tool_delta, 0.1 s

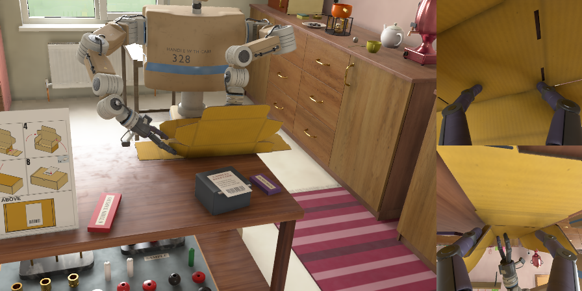R -124 665 1335, 74 62 26, -33 0 94, 95, tips 0 -57 146, 0 54 146. L 88 678 1376, -1 95 -30, 100 1 -3, 98, tips 0 57 147, 0 -57 147. Base. Camera 1497, 3 44 90, 100 -6 0

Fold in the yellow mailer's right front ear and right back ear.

R500500500500500500499t500502500i500500500 L502501502500500500500t500500500i500500500 B500500500
